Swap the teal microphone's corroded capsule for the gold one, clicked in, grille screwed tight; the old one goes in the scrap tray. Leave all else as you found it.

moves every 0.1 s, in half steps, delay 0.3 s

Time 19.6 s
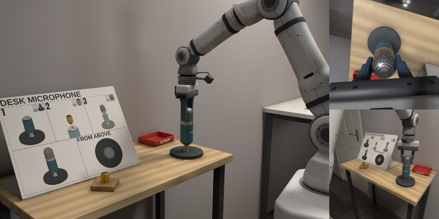C511 R519571574500600500467500406047e581472518

R499498499500394500500
R499498499500394500500
R499498499499392499500
R499498499499392499500
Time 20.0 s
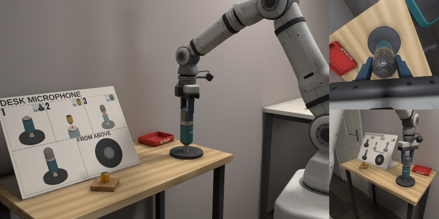C511 R519571575500600500555500416047e581472518

R499498499500392500500
R499498499500396500500
R500500497499416499500
R500500497499440499500
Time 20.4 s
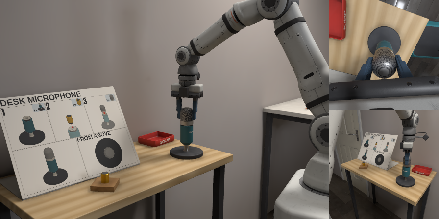C511 R519571575500600500596500472047e581472518

R501500499500466500500
hold
hold
hold
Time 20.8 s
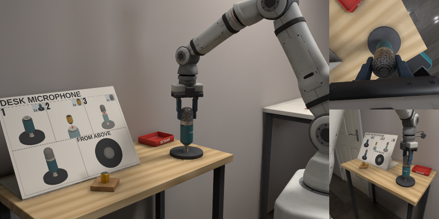C511 R519571575500600500596500528047e581472518

R501500499499500499510
R501500499499500499509
hold
hold
R500498500500526500500
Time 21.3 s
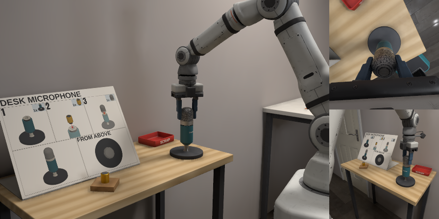C511 R519571574500600499595500530054e581472518

R499498499500568500500
R500500500500596500500
R500500500500606500500
R500500500501608499500
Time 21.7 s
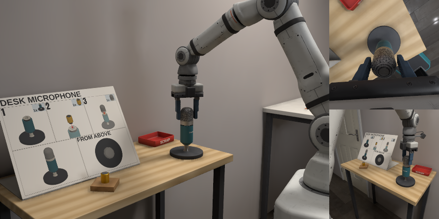C511 R519571574500600499599500516056e581472518

R500498500501608499500
R500500500500608500500
R500500500500608500500
R500500500500606500500
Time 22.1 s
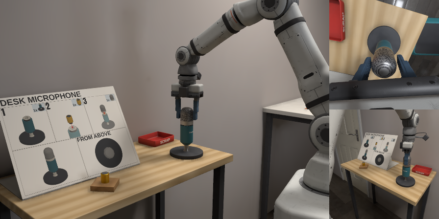C511 R519571574500600500586500449056e581472518

R500500500500606500500
R501498499500608500500
R501498499500608500500
R500500500500608500500
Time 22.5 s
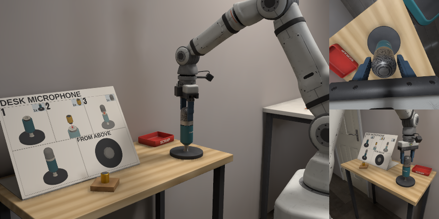C511 R519571574500600500513500401056e581472518

R500500500500608500500
R500500500500606500500
R500500500500606500500
R500500500500608500500
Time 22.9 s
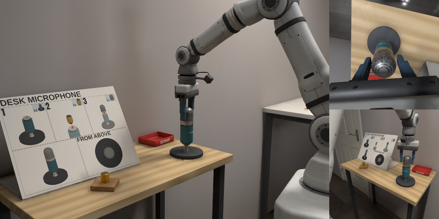C511 R519571574500600500436500423056e581472518

R500500500500608500500
R500498500500608500500
R500500500500608500500
R500500500500606500500
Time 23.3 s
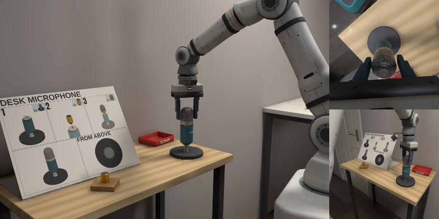C511 R519571574500600500400500493056e581472518

R500500500500606500500
R500498500500596500500
R500500500500574500500
R500500500501546501500
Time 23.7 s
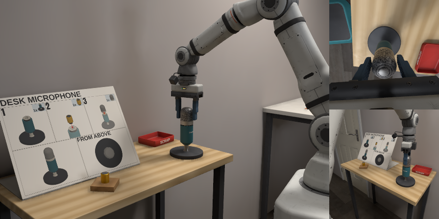C511 R519571574500600500426500567056e581472518

R500500500501520501500
hold
hold
R501500499500500500460
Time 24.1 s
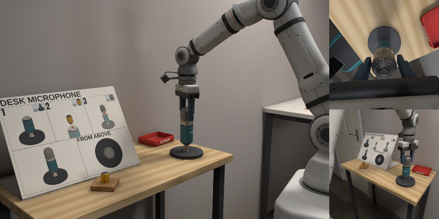C511 R519571574500600500465500594056e581472518

R503498500500500500460
R500498500500500500460
R500500500499500499460
R501500499500500500490
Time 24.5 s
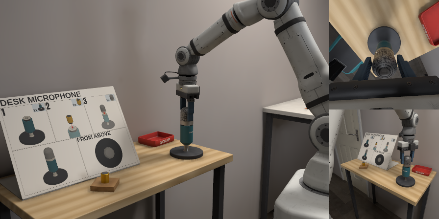C511 R519571574500600500466500594051e581472518

R501500499500500500490
R501500499500476500490
R501500499500432500500
R501500499500402500500
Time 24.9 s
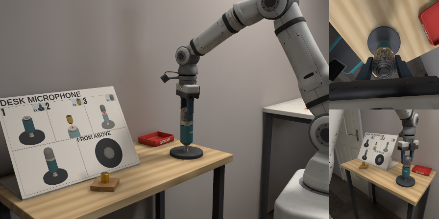C511 R519571574500600500466500594047e581472518

R501500499500394500500
R500500500500392500500
R500500500500392500500
R500500500500392500500
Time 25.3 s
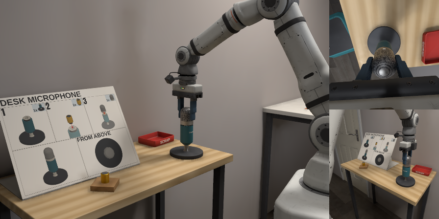C511 R519571574500600500417500556047e581471518

R500500500500392500500
R500500500500394500500
R500500500500394500500
R500500500500392500500
